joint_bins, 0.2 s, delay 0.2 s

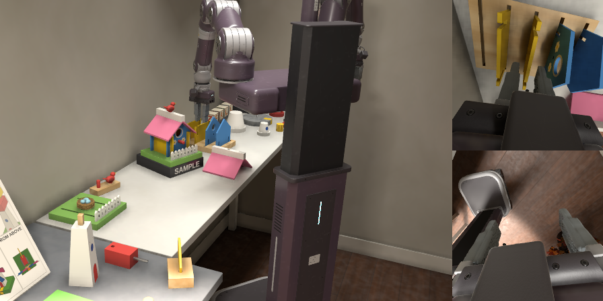R joints 62 13 19 127 0 19 -62, 192 -437 294, 0 -1 -100, 0 -100 1, 94. L joints -16 61 18 75 1 27 -45, 497 65 117, 0 0 -100, -86 -50 1, 26. Torso joints 848. Base. Camera -1333 1049 734, 80 -49 -34, -51 -86 4

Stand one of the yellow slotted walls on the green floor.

128 128 128 128 128 128 128 255 127 131 128 126 128 127 128 71 128 128 128 128
